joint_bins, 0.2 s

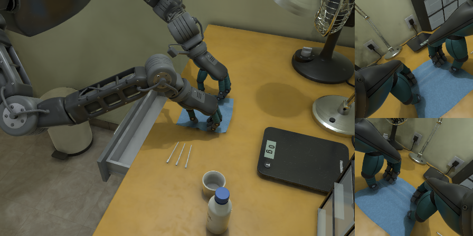R joints 46 26 -44 92 41 -70 22, 628 -91 915, -1 12 -99, 93 37 3, 23, tips 15 27 124, 21 65 125, 4 66 125, -12 67 122. L joints 48 16 -54 94 18 -84 59, 606 17 917, 4 -11 -99, -100 -7 -4, 30, tips 15 -23 125, 21 -68 126, 4 -69 125, -13 -69 122. Torso joints 332. Base. Camera 865 -679 1561, -34 62 -71, 88 48 0

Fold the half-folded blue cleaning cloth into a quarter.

127 128 128 128 128 129 128 19 129 133 127 128 124 127 128 127 127 128 124 128 127 128 127 128 127 129 128 43 128 121 125 128 135 126 128 132 127 128 133 128 128 128 128 128
